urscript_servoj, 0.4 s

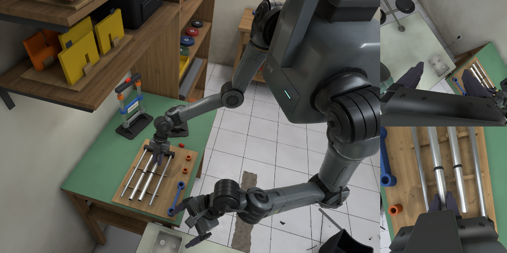R joints 10 -4 15 55 -32 -56 -52, 473 -176 45, 17 36 -92, 91 -42 0, 19. L joints -20 -1 11 128 -30 -74 -136, 410 269 313, 54 1 -84, 31 -93 19, 94. Torso joints 696. Base. Camera 473 563 1088, -14 -67 -73, -99 15 5
servoj([0.1801, -0.0612, 0.2684, 0.9632, -0.5506, -0.9690, -0.9142]) # right
rq_move(204) # right
servoj([-0.3470, -0.0119, 0.1924, 2.2373, -0.5288, -1.2927, -2.3788]) # left
rq_move(0) # left
set_torso([0.696])
set_base([0.000, 0.000, 0.0000])

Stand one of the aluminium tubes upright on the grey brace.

servoj([0.0391, -0.0063, 0.1148, 1.2938, -0.5541, -1.0686, -0.9269]) # right
rq_move(255) # right
servoj([-0.3467, -0.0110, 0.1916, 2.2370, -0.5279, -1.2926, -2.3785]) # left
